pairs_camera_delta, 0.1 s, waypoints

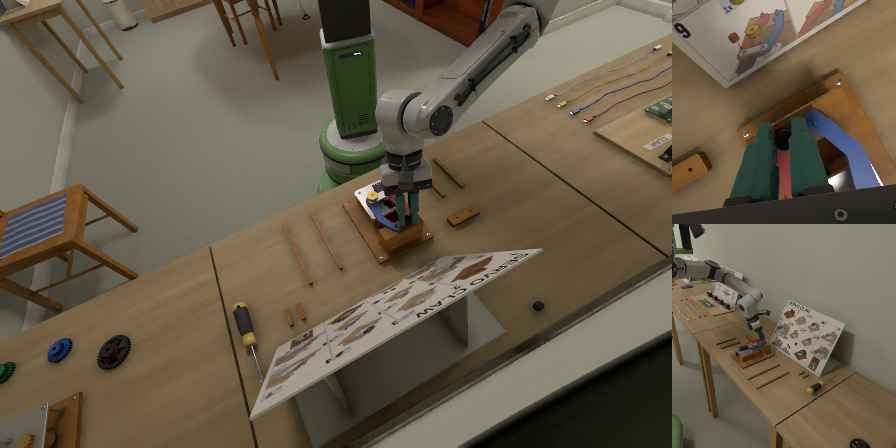R 158 -16 660, 18 83 54, -98 16 7, 15. Base. Camera 648, -15 -57 -81

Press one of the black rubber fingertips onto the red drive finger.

position x=+0 y=+1 z=+2 rotation rx=+0.4 ry=-0.1 rz=-0.1 grip=+9 | base forward=+0 left=+0 turn_left=+0.0
